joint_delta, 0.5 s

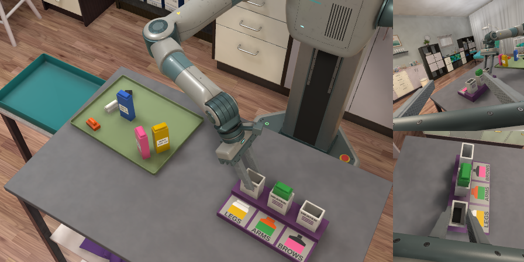R joints 80 23 -83 91 -90 67 -22, 643 37 96, 3 46 -89, 100 -5 1, 37. L joints -3 33 47 123 -77 74 -43, 488 422 248, 75 -66 -7, -66 -74 -12, 128. Torso joints 683. Base. Camera 1344 289 1243, -53 -33 -78, -53 85 -1

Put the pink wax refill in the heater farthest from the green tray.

R501499500499501501500513 B500500500
